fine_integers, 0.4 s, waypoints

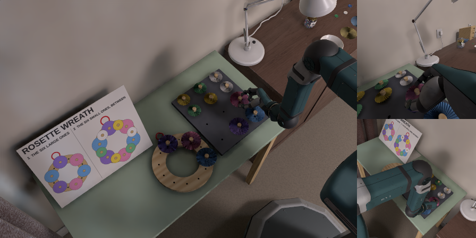R 607 -9 865, 62 50 -61, 62 -78 0, 27, tips 15 18 124, 15 76 126, 6 44 74. Base. Camera 117 671 2132, 40 -28 -87, -59 -81 -1
60733,-893,86510,-24328,-8482,-12033,2687,1530,1783,12450,1511,7584,12569,598,4357,7391,0,0,0

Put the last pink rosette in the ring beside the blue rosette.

61015,-2169,85724,-24474,-8308,-12069,2693,1538,1771,12443,1529,7639,12563,596,4368,7414,6,0,1
